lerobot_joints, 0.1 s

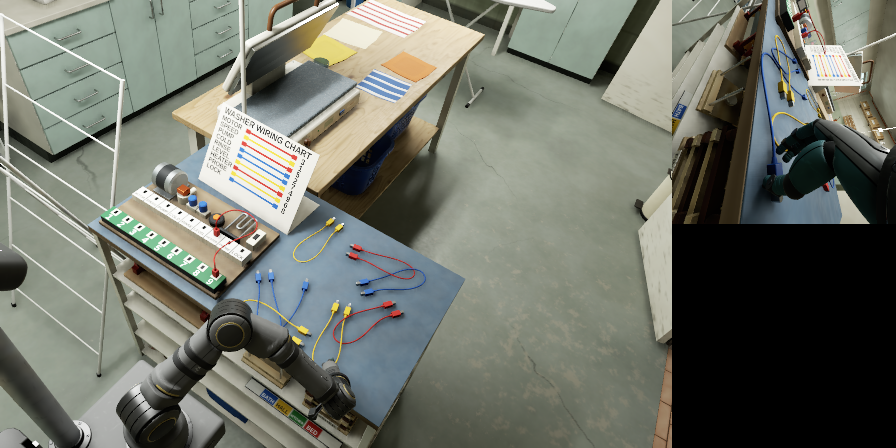R joints 14 45 -47 103 -93 -75 20, 432 -261 916, 33 -16 -93, 62 78 9, 30, tips 13 18 104, 18 61 105, 3 61 105. Torso joints 574. Base. Camera -129 -443 2156, 62 29 -73, 53 -84 12
{"j1.pos": 14.1, "j2.pos": 44.8, "j3.pos": -46.6, "j4.pos": 103.3, "j5.pos": -93.4, "j6.pos": -74.9, "j7.pos": 20.4, "grip.pos": 37, "thumb_x.pos": 13.1, "thumb_y.pos": 17.9, "thumb_z.pos": 104.2, "index_x.pos": 17.6, "index_y.pos": 60.7, "index_z.pos": 105.4, "middle_x.pos": 3.5, "middle_y.pos": 60.5, "middle_z.pos": 105.0, "t1.pos": 573.9, "forward.pos": 0.0, "left.pos": 0.0, "turn_left.pos": 0.0}

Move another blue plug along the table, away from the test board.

{"j1.pos": 13.9, "j2.pos": 44.4, "j3.pos": -46.8, "j4.pos": 103.4, "j5.pos": -93.7, "j6.pos": -74.9, "j7.pos": 20.6, "grip.pos": 37, "thumb_x.pos": 13.1, "thumb_y.pos": 17.3, "thumb_z.pos": 104.4, "index_x.pos": 17.4, "index_y.pos": 60.4, "index_z.pos": 105.5, "middle_x.pos": 3.5, "middle_y.pos": 60.3, "middle_z.pos": 105.6, "t1.pos": 573.9, "forward.pos": -0.1, "left.pos": 0.1, "turn_left.pos": 0.0}
